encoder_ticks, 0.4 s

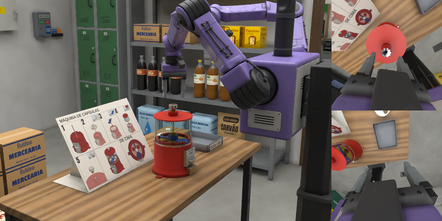R joints 166 43 25 100 103 104 172, 463 -311 1183, 0 0 -100, 0 -100 0, 94. L joints 143 4 45 92 -8 -78 22, 474 14 1084, 0 0 -100, -77 -64 0, 62. Torso joints 770. Base. Camera -351 1366 1420, 52 -82 -25, -84 -54 0
3934,2536,2332,3184,3216,3233,4008,94,3678,2098,2557,3092,1952,1159,2303,62,770,0,0,2048

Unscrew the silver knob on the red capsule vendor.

3934,2535,2332,3184,3216,3233,4008,94,3657,2098,2555,3102,1921,1189,2267,62,770,0,0,2048
